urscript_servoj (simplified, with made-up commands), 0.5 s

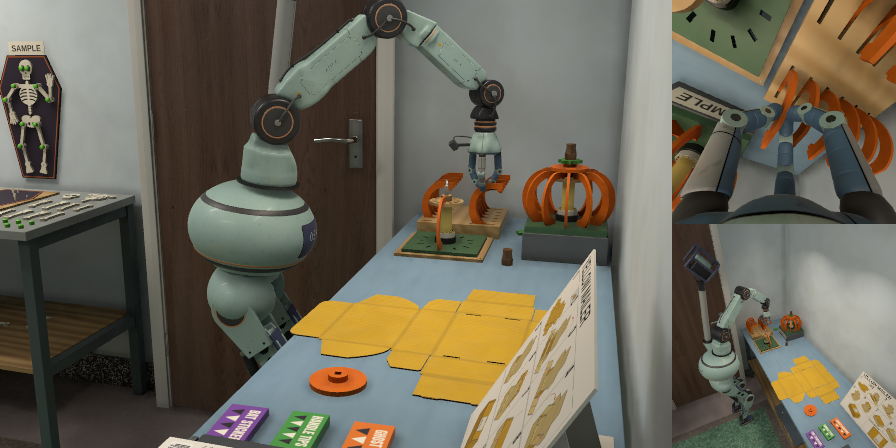R joints -21 36 88 -6 50 -56, 510 192 923, 0 -3 -100, 17 99 -3, 2, tips 0 -10 146, 6 6 144, -6 6 144. Torso joints 277. Base. Camera 447 -1857 1307, -16 96 -24, 99 17 -1
servoj([-0.3642, 0.6227, 1.5299, -0.0970, 0.8715, -0.9784])
rq_move(251)
set_thumb([0.000, -0.010, 0.146])
set_index([0.006, 0.006, 0.144])
set_middle([-0.006, 0.006, 0.144])
set_torso([0.277])
set_base([0.000, 0.000, 0.0000])

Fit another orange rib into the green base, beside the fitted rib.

servoj([-0.3541, 0.4162, 1.7246, -0.0875, 0.8772, -1.1775])
rq_move(239)
set_thumb([0.000, 0.010, 0.133])
set_index([-0.010, -0.009, 0.131])
set_middle([0.011, -0.008, 0.130])
